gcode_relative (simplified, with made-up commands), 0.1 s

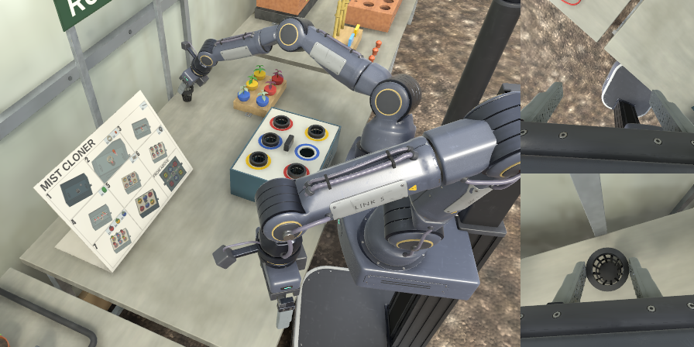R 730 -515 77, 50 -27 -82, -46 -89 0, 53. L 321 400 325, 0 0 -100, 35 -94 0, 110. Base. Camera 312 792 1025, 7 -69 -72, -99 -13 3

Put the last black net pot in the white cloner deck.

T1 G91 G1 X-11.2 Y8.1 Z10.0 A-0.1 B0.2 C3.8 S49.1
